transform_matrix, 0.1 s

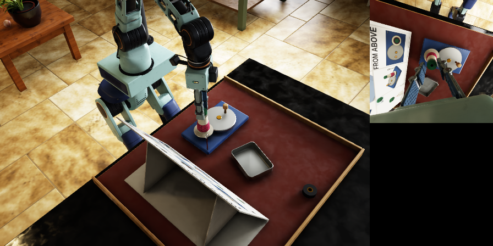R 497 -84 1078, 0 1 -100, -51 86 0, 37. Base. Camera 1051 -626 1853, -52 44 -73, 70 71 -8
matrix: -0.861 -0.508 0.003 0.497 -0.508 0.861 0.006 -0.084 -0.005 0.004 -1.000 1.078; gripper: 0.037
base: 0.000 0.000 0.000

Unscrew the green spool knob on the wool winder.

matrix: -0.997 -0.083 0.003 0.498 -0.083 0.996 0.007 -0.084 -0.004 0.007 -1.000 1.077
